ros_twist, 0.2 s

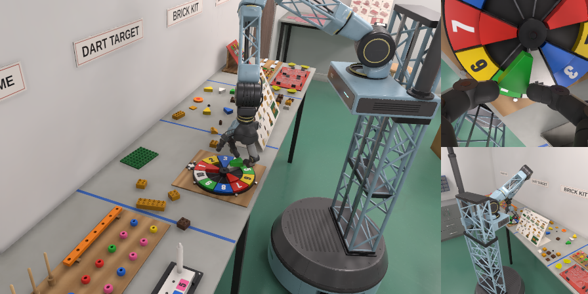R 548 237 67, -1 -6 -100, 58 -81 4, 31, tips 0 -30 158, 30 105 171, 0 24 160, -30 105 171. Base. Camera 674 1365 826, -3 -85 -53, -100 0 6

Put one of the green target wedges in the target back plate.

twist: {linear: {x: -0.007, y: 0.004, z: -0.026}, angular: {x: 0.00, y: 0.00, z: 0.00}}
gripper: {position: 0.016}
thumb: {thumb_x: 0.000, thumb_y: 0.000, thumb_z: 0.000}
index: {index_x: 0.000, index_y: 0.000, index_z: 0.000}
middle: {middle_x: 0.000, middle_y: 0.000, middle_z: 0.000}
ring: {ring_x: 0.000, ring_y: 0.000, ring_z: 0.000}
cmd_vel: {linear: {x: 0.000, y: 0.000}, angular: {z: 0.00}}
